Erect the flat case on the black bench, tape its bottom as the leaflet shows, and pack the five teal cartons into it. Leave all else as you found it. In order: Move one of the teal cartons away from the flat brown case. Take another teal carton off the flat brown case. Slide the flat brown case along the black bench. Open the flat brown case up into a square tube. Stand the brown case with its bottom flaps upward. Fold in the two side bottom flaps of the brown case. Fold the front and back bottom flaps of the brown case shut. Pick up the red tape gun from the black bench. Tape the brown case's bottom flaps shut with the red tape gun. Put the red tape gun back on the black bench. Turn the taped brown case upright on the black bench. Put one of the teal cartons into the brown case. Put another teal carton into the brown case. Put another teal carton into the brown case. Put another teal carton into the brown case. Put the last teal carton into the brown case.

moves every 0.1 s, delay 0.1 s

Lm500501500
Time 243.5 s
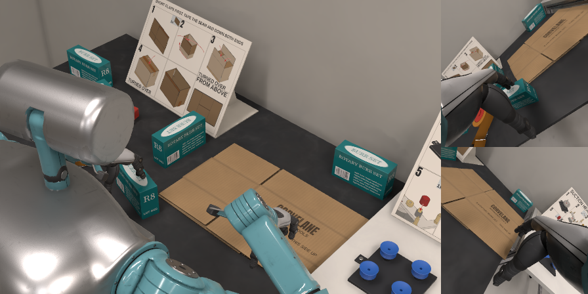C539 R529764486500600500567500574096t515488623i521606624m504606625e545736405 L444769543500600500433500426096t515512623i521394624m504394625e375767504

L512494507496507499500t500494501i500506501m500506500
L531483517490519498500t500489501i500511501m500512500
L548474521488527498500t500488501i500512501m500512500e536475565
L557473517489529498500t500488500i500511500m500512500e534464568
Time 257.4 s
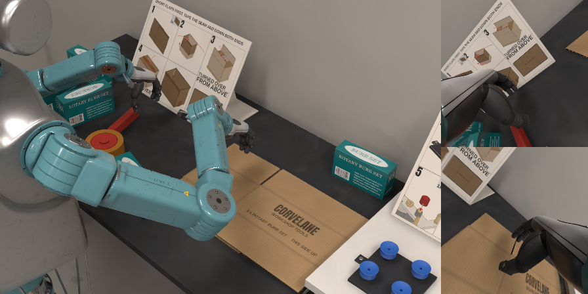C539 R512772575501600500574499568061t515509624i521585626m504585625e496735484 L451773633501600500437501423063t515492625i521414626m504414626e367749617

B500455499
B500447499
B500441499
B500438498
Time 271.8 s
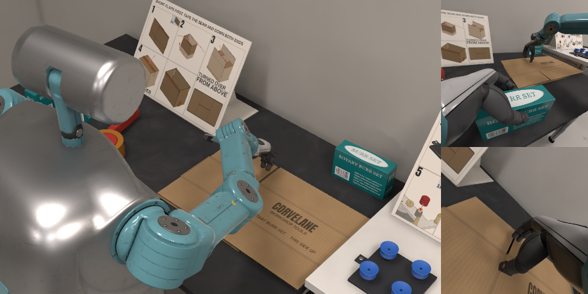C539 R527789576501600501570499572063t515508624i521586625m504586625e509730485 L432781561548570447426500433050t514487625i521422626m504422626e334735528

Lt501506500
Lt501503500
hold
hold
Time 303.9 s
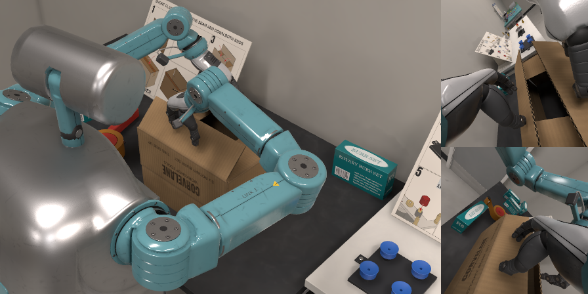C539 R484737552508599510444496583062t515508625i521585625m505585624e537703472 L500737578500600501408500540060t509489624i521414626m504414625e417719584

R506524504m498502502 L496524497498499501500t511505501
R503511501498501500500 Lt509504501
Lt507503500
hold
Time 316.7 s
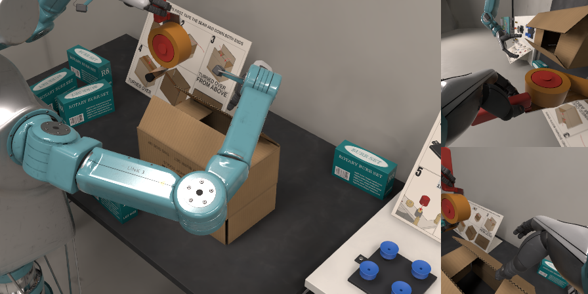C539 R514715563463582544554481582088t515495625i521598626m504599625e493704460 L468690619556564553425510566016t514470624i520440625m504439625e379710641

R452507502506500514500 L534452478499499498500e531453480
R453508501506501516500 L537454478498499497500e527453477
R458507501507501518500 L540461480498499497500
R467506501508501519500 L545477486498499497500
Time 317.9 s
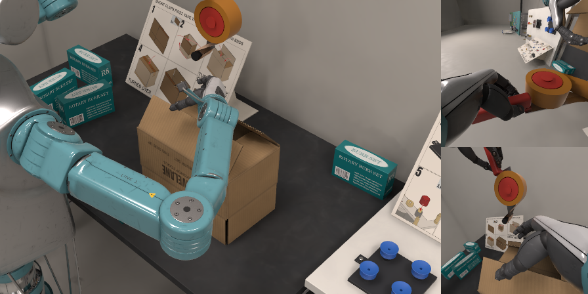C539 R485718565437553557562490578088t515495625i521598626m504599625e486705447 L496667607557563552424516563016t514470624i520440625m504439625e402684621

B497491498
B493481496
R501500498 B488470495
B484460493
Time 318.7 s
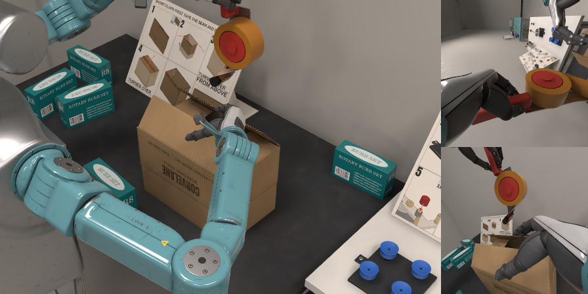C539 R497718533439553559565490575088t515495625i521598626m504599625e493705419 L509667574559563550427516566016t514470624i520440625m504439625e414684595

B477442489
B478446490
B480451491
B483458492
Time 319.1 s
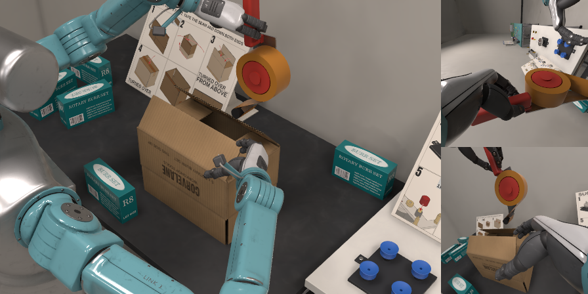C539 R506718503441552562567490573088t515495625i521598626m504599625e499705389 L520667544561563549429516568016t514470624i520440625m504439625e426684568

B487467494
B491477496
L499499502 B495488498
hold
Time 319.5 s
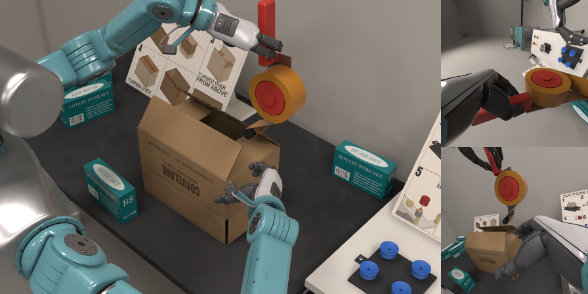C539 R511718486442552563569490572088t515495625i521598626m504599625e503705370 L525667527561563548430516570016t514470624i520440625m504439625e433684550

hold
hold
hold
hold
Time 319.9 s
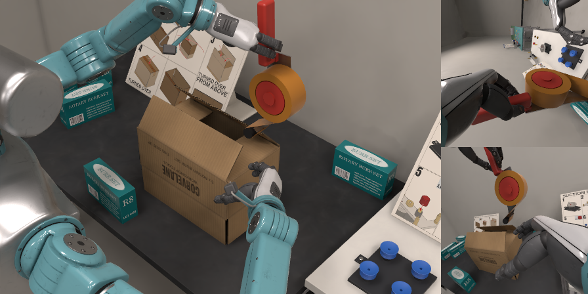C539 R511718488442553562569490572088t515495625i521598626m504599625e503705370 L525667528561563547430516569016t514470624i520440625m504439625e432684551

hold
hold
R488499520 L503503498
R476499540500499500500 L506507495501501499500e500502500
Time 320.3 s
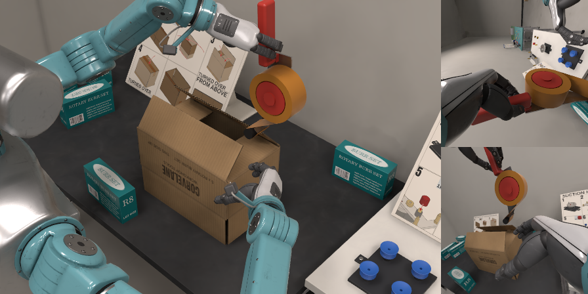C539 R509718490442553562569490572088t515495625i521598626m504599625e504706373 L526667528562563547430516570016t514470624i520440625m504439625e433684550

R472499551 L507510496e500499501
R474499552 L507510497501501499500e500500501
R476500552 L507509495e501502499
R477500553500500500500 L507509494
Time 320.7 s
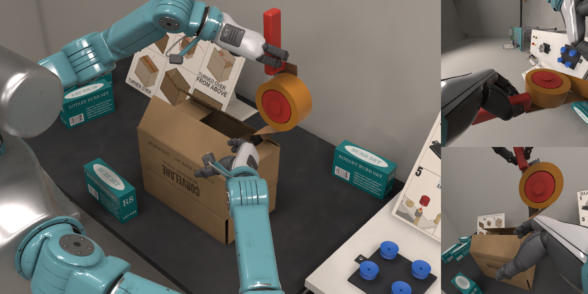C539 R500718509441553561568490573088t515495625i521598626m504599625e511711388 L529671526563562548431515571016t514470624i520440625m504439625e433684550

R478500553 L507510495500501500500
R479501553 L507510496501501499500e500503500
R480501554 L506510496e500500501
R480502554501500500500 L505509497e500499501
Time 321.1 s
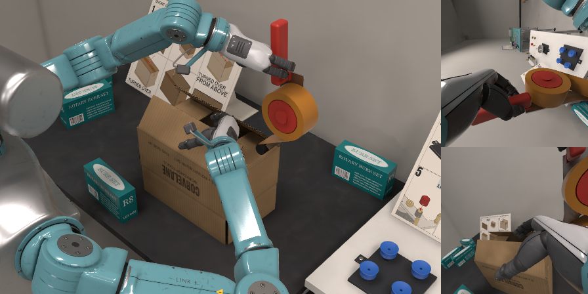C539 R490718535441553561567490573088t515495625i521598626m504599625e515718419 L532676524563561548432515571016t514470624i520440625m504439625e433686550

R480503554 L506510497500501500500
R481503554500500500500 L506510497e500500500
R481503554 L505512497501501499500e499500502
R482504554 L503510499e499500503
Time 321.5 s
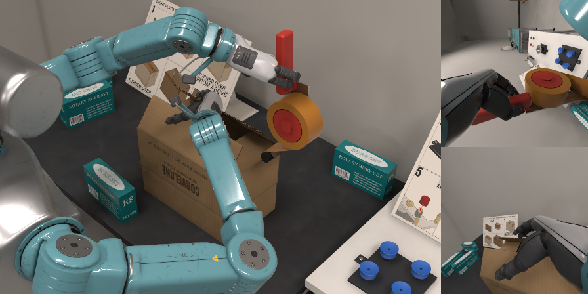C539 R483719555440552561567490574088t515495625i521598626m504599625e511719437 L535681523563561548432514572016t514470624i520440625m504439625e434686549

R484505554500500499500 L501510501501501499500e497505505
R486510552t500502500i500498500m500497500 L498511504
R491515541501500500500t500507500i500492500m500492500 L495517507500501499500
R495523527501500500500t500511500i500489500m500488500 L492524507500501500500
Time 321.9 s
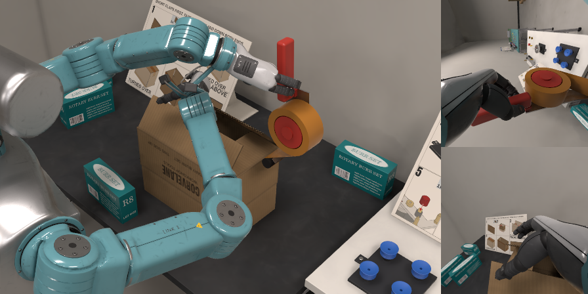C539 R476722577440553560566490575085t515496625i521597626m504597625e502717458 L535686524565559548433514573016t514470624i520440625m504439625e433687551

R500529513t500510500i500490500m500494500 L492532508
R501530504t500503500i500496500m500495500 L492537507
R501530500501501499500t500503500i500498500m500497500e497514497 L491540508
R501531499t499507500i500495500m500496500 L491538508
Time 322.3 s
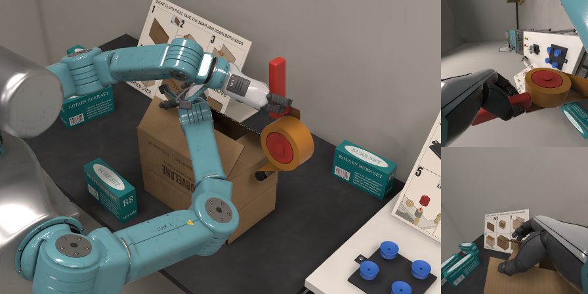C539 R476733582440552560566489575067t516506625i521586626m504588625e496720463 L531700527565559548434513574016t514470624i520440625m504439625e429697557

R502529499500500499500t499519499i500489500m500494500 L491528508
R501526499500500499500i500489499m500494499 L492518508
R501524500t498507500i500497500m499497500 L492510508
R501521500t497507499i500498500m499495500 L492507507501500501500
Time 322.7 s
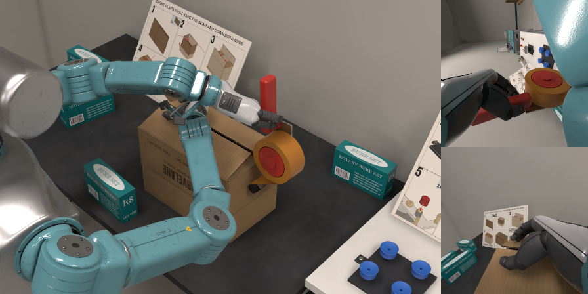C539 R476742582441552562565487574047t519519625i521576625m506585625e495725462 L528711530565559548434513574016t514470624i520440625m504439625e424706562

R501516500499500499500t496500499i500502500m498497500 L495502505505502504500
Rt496497500i500503500m498499500 L498501502510504508500
Rt495494500i500505500 L500499501512505510500
Rt495493500i500505500m499500500 L500499501512505511500e509477493
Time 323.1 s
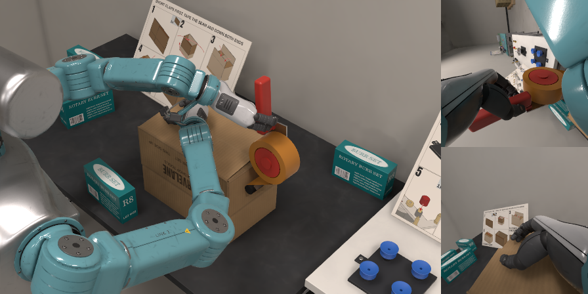C539 R476744582441552562565485575046t520520624i521579625m506584625e494727462 L526713532562559552437498577016t518471624i520439625m504441624e424702563

Rt495491500i500504500m499501500 L500498500512505511500
Ri500503500 L500499500513505511500t499473490m501506497
Rt495491501 L500500500513505512500
L499500501513505512500t495473490i501521492
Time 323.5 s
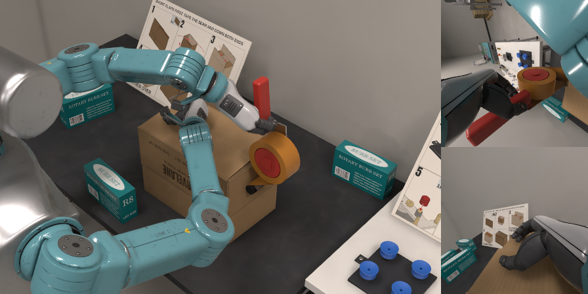C539 R476744582441552562565486575050t521518624i521583625m506583624e494727462 L526713532557558558444477579015t522471624i519439626m504443624e427696560

Ri500501500m498502501 L499499501513505511500
Rt494493500 L499499501513505511500t491473490i500520492m500502499
Ri500501500 Lt487473489
L499500502504500504500
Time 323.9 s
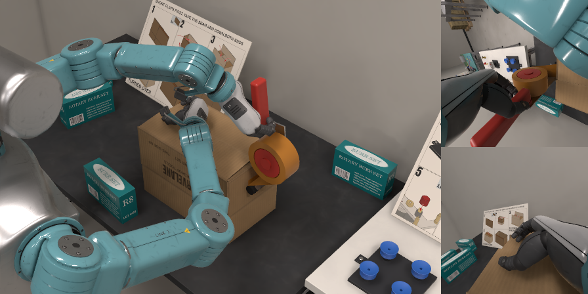C539 R476744582441551562565486575054t521515624i521584625m506583625e494727462 L526712532554556563455456578013t527469624i519437626m504445622e431689554

Lt484474490i501522492
hold
Lt483475489m500501500
L499497502502500502500
L500492502505501504500t482475489i503524491
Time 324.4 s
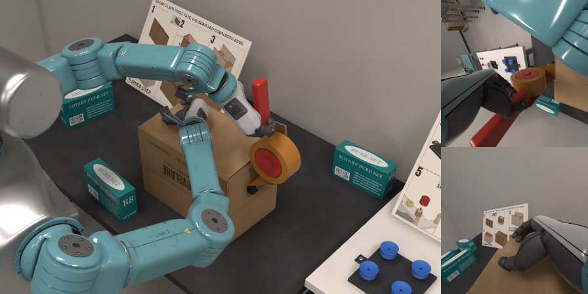C539 R476744582441551562565486574054t521515624i521584625m506583625e494727462 L526713532553556564455455577013t525469624i517436626m504444623e431689553

L500487501506501505500
L500486501505500504500
L499486503504499504500i501524491m500501500
L498486503
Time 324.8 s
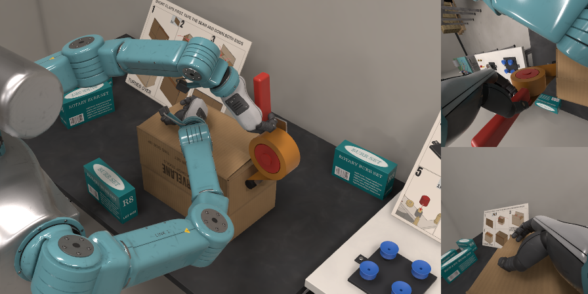C539 R475744582440551562565486575056t521514624i521584625m506585625e493727462 L526708531553555565457451576014t526469624i520436626m504445623e433685550

L498486503e500486494
L498487504i499523492m500503499e500485494
L498489504500498500500e499486498
L499494504495496496500e493493507
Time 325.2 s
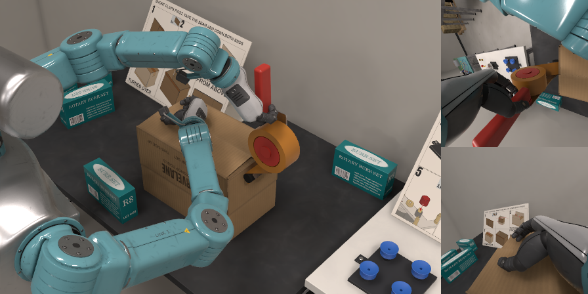C539 R475744582440551562565486575056t521514624i521584625m506585625e493727462 L526702531553555565458451576014t527469624i522436626m504445623e433681549

R503508499 L499498504491495492500e492501513
L499500503489494491500
L499499502488494490500t483475489i499522492m501504498
L499499502487494490500
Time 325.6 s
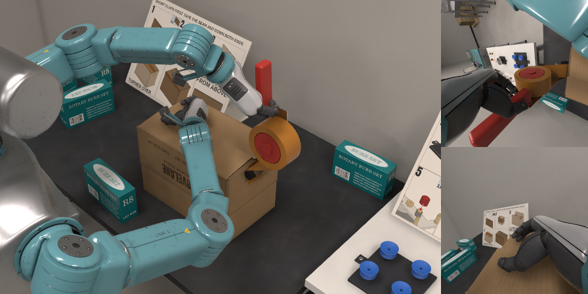C539 R476744582440551562565486575057t521513624i521584625m506585625e494727462 L526701532555557561448467579015t523470625i522436626m504444624e429682555

L499499502487494489500
L500500502487494489500
L500500501487494489500t488474489i497519493m500507496
L500499501487495489500
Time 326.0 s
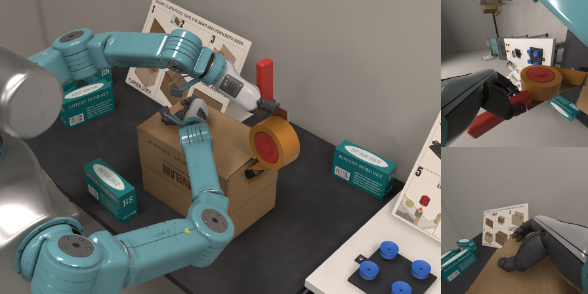C539 R476744582440552562565486575057t521513624i521584625m506585625e494727462 L527701532560559554438492578016t517471625i524439626m505441624e426688561

L499495501487496488500i497516494m500510496
L499490501487497487500
L495485506487498487500t496474490m500511495
L486483513487499487500t499474491m501513494
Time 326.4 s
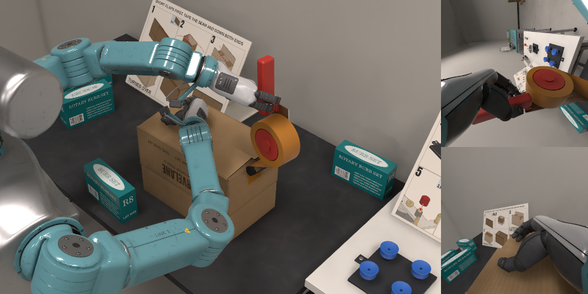C539 R476744582440552562565486575057t521513624i521584625m506585625e494727462 L527698532568558545434522572016t509471624i522442625m504439625e421698566

L477485522489499488500
L471490528491500490500t504475492
L475496523494500494500t506474491i498511495
L487499512497500497500t510474492i498508496m499515493
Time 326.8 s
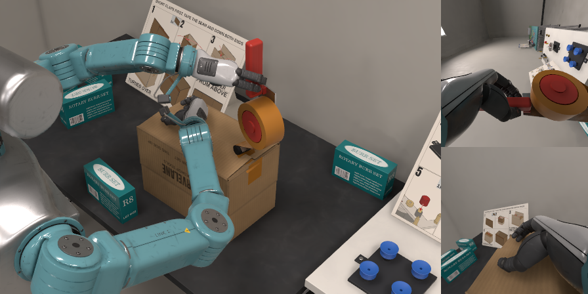C539 R476744582441552562565486575057t521513624i521584625m506585625e494727462 L517693541576553537438543566015t503471623i522446624m506438625e408705575

Lt512473492
Lt513473491i499509496
hold
Lt512472491
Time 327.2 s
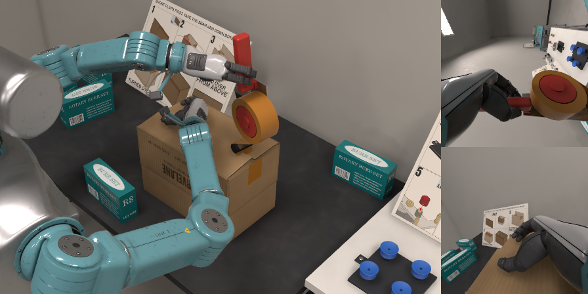C539 R476744582441552562565486575057t521513624i521584625m506585625e494727462 L516693542577552536439544566016t507472624i521444624m505438625e407706575

hold
hold
L501499501t511472490i499512495m500515492
hold
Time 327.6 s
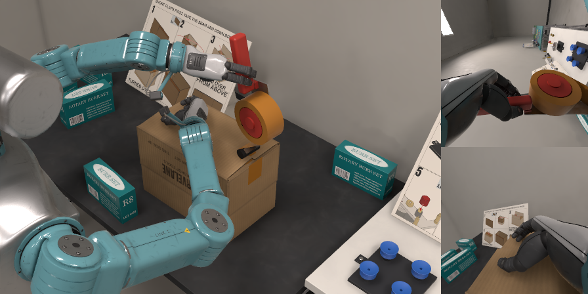C539 R476744582441552562565486575057t521513624i521584625m506585625e494727462 L516693542577552537439544566016t510472624i521443625m505439625e408706575

hold
L500500501t510472490
hold
L499499502499499500500
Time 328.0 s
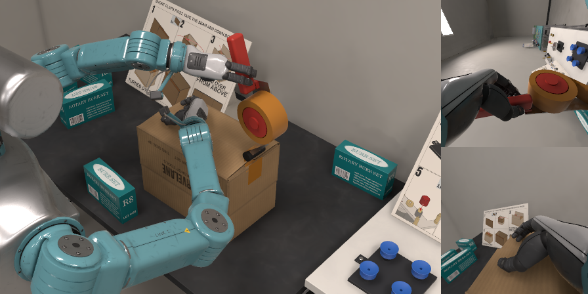C539 R476744582441552562565486575057t521513624i521584625m506585625e494727462 L516693542577552537439544566016t512472624i522442625m504439624e408706575

L498497507494497504500
L497496512490494507500
L496502512491494506500t509472490
L496509509496497504500
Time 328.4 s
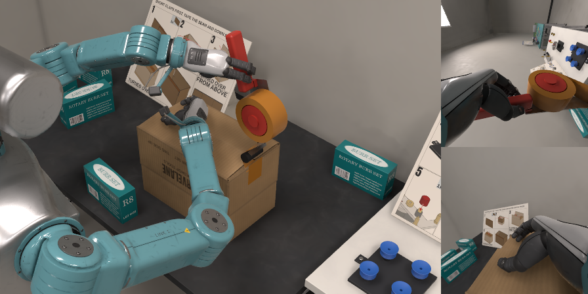C539 R476744582441552562565486575057t521513624i521584625m506585625e494727462 L515693546571560536432545558016t513472624i522442625m504440624e408704575

L497510505503502506500
L499505502509505509500
L501503499512507510500
L500503499512507510500
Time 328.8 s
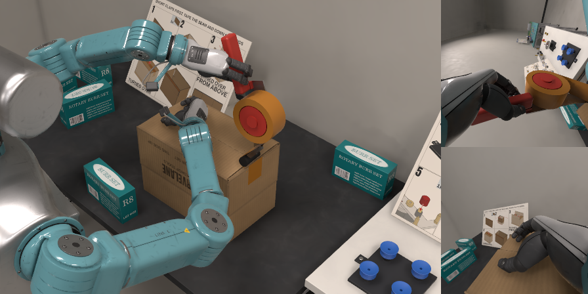C539 R476745582441552562565486575057t519512624i521584625m505584625e494727462 L513696548567565537430536561016t516472625i522441625m504441624e407701576

L496503504507504507500
L491503509
L489503512500500501500t501471490i499516494m500509495
L490502511
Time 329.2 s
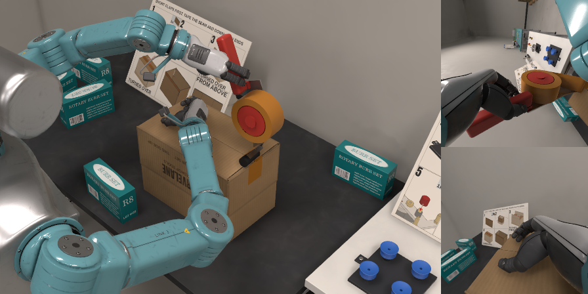C539 R476745582441552562565486575057t519512624i521584625m505585625e494727462 L511696549563566541431522569015t521472625i522440625m504444622e406697577

L494500507
Lt498471490m501507496
L500501501
hold
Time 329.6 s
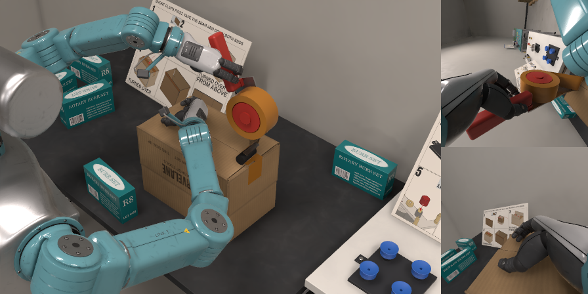C539 R476745582441552562565486575057t519512624i521584625m505585625e494727462 L509696551563566541432523569015t521472625i522440625m504445622e404697578

Lt497471489
R502500499t496496500i500501500m499501500 L500501502
R502489499i500502500m499502500 L498500503499499499500
R497482490498498499500t496495500i500502500m499502500 L494500506
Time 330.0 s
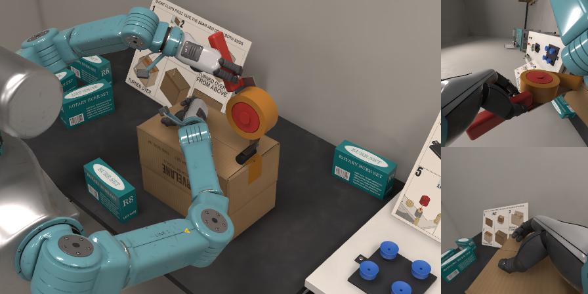C539 R476744582441553561565486575059t518511624i521585625m505585625e494727462 L508697552563566541431523569015t520472625i522440625m504444622e404697578

R486483473496493499500i500502500 L489500509499499499500t496472489
R479488458493489498500m500501500e525489474 L487500512499499499500
R479490451492486497500t500499500 L486500513499499499500
R484490452492486497500 L485500514
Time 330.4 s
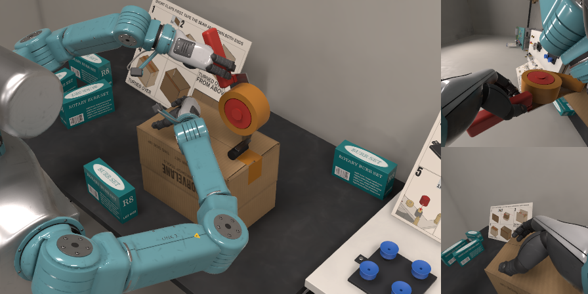C539 R468737567435559549555491583065t515507624i521587625m504587625e503722452 L503696557564566540431526567016t518472625i522440625m504443622e397699581

R490490456492487496500 L485500514499500500500
R495490464494489496500 L484500514499500500500
R499493475495492497500 L483500515499499500500
R502495483496494498500 L483501516
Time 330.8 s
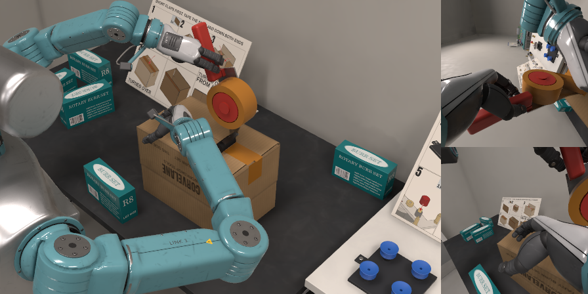C539 R465734552433565535543495590065t515507624i521587625m504587625e509718445 L497696562564566539431528567016t518472625i522440625m504443623e391700583

R504495487497495498500 L483501517499500499500t497472490i498515494m501510495
R505495488498495498500 L482500516
R507495489498496498500 L482500516
R508495489498496498500 L483501516500499500500
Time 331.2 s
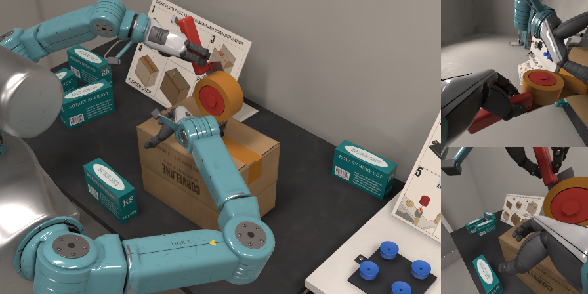C539 R467732545433569527536498593065t515507624i521587625m504587625e512714441 L489696570565565539431529566016t517472625i521441625m505443623e380701585

R509495490498496497500 L483501516
R511496492498496496500 L482501516499500500500
R513496494498497496500 L482500517
R515497496498497497500 L483500517499500499500
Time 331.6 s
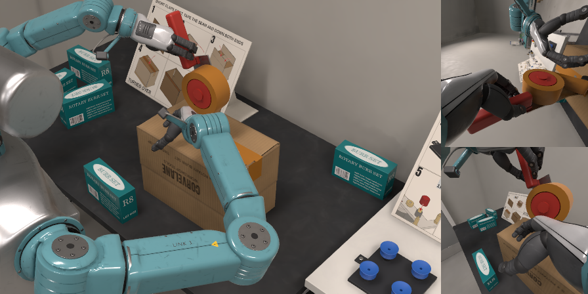C539 R472730541435573522531499595065t515507624i521587625m504587625e513711438 L482696576565565538431531566016t517473625i521441625m505443623e371702586

R516497498498498497500e502492499 L483501516
R516498501499498496500e502491500 L482500516
R516499503500498496500 L482500516500499500500
R521500509500499495500 L483500516
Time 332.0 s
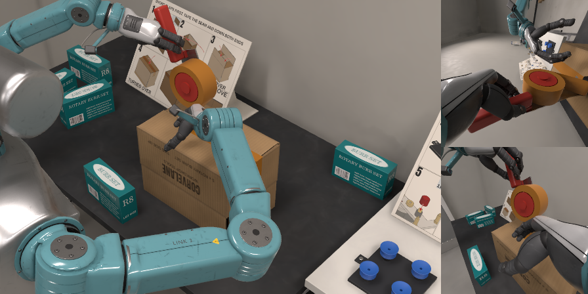C539 R478730541438576519528499596065t515507624i521587625m504587625e513709438 L475696582566565538431532565016t516473625i521441625m505443623e365702586

R531502518500500493500 L483500515499499499500
R537505528501501491500 L483500516e480496497
R537509536502502491500 L483501516
R531516535503502492500 L483500516
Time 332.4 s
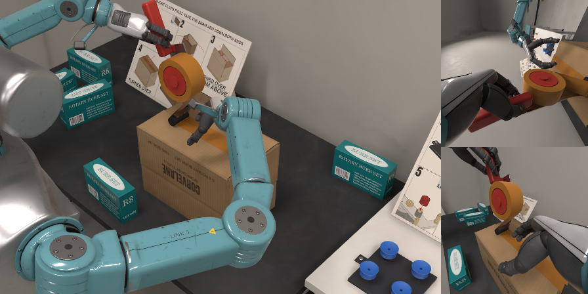C539 R492731550446582519527496596065t515507624i521587625m504587625e512707444 L468696589566565538431534564016t516472625i521441625m505442623e357702585

R521528527503502494500 L483501515
R512531516 L487499512498499498500
R505523507 L493499506494497496500
R501514502500501499500 L498498502492496494500
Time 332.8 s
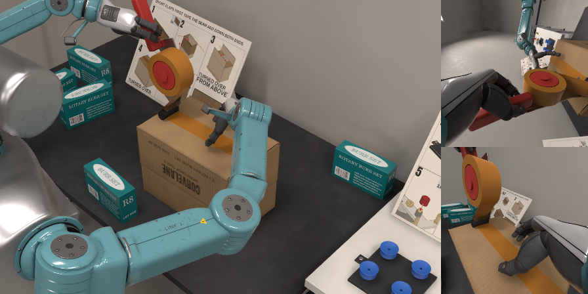C539 R500742559451585522529492595065t515507624i521587625m504587625e506710454 L462696595567564537431537562016t515472625i521441625m505442623e351701584

R500511500 L499498500492496493500
R500509500 L493497504493497491500
L482494513494498488500t503472490i499513495m500513493
R498507500t497500500 L474494520494498487500
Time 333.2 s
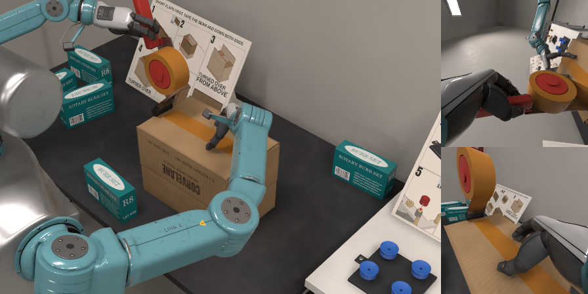C539 R501744559452585522529492595066t518506624i521587625m504587625e505712455 L459695597574559533434553553016t509472624i522442625m505439624e343702581

R498507500 L471496522494499487500t508473491i499511496m500516492
Rt496500500 L476498519495499490500
L484500515496499493500t511473490
Rt495500500 L490502510496500496500
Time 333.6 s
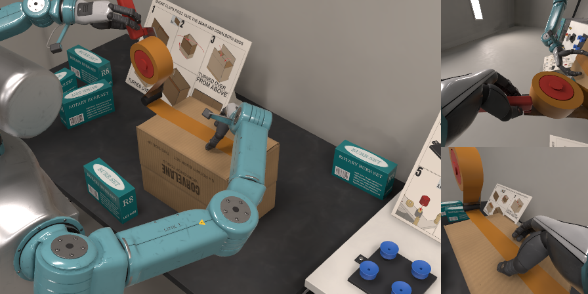C539 R500744559452585522529492595066t517506624i521587625m504587625e505712455 L450694604580551531441564549016t509472624i522443625m506438624e334700578

Rt495501500 L492503508497500497500t512472490m498517491
Rt494501500 L493502507497500496500
L493502507497500496500
Rt494501500 L490506510496500496500
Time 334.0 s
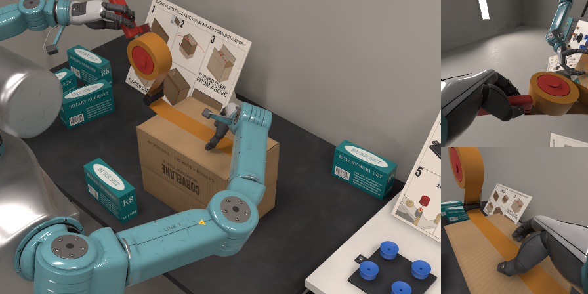C539 R500744559452585522529492595066t517506624i521587625m504587625e505712455 L447695607583548529444569546016t512472624i522442625m503439624e331699576

Rt494501500 L486513513494500495500e499531496
Rt493501500 L483516516493500493500e499540493
L481520517493499492500e503547491
Rt493501500 L482524517493499491500e507551488
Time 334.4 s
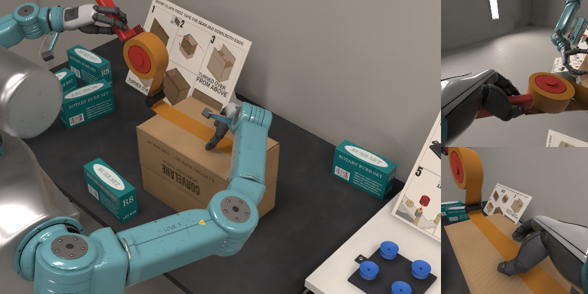C539 R500744560452585522529492595066t516506624i521587625m504587625e505712455 L441701613586544525449576540016t513472624i522442625m503440624e330709574

L486530514492500491500e512552486
Rt493501500 L490533510492500492500t509471490m502515492e517550485
L493534508492500492500e520548483
L494532507493500492500e522542483
